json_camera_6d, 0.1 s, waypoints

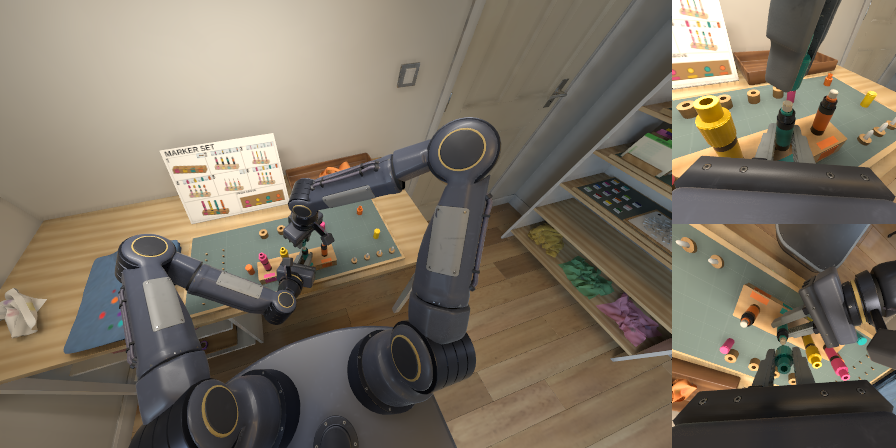R -104 54 698, -16 50 85, -62 62 -48, 23. L -104 109 772, 19 -48 86, 98 17 -12, 21. Base. Camera 757, 0 -61 -79
{"right": {"position": [-0.104, 0.054, 0.698], "rotation": [0.766, 0.605, -0.217, -0.623, 0.616, -0.482], "gripper": 0.023}, "left": {"position": [-0.104, 0.109, 0.772], "rotation": [0.083, -0.861, -0.501, 0.978, 0.166, -0.123], "gripper": 0.021}, "base": [0.000, 0.000, 0.000]}

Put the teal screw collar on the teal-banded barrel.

{"right": {"position": [-0.100, 0.060, 0.702], "rotation": [0.770, 0.600, -0.217, -0.618, 0.618, -0.486], "gripper": 0.019}, "left": {"position": [-0.103, 0.109, 0.771], "rotation": [0.086, -0.866, -0.493, 0.977, 0.170, -0.128], "gripper": 0.016}, "base": [0.000, 0.000, 0.000]}
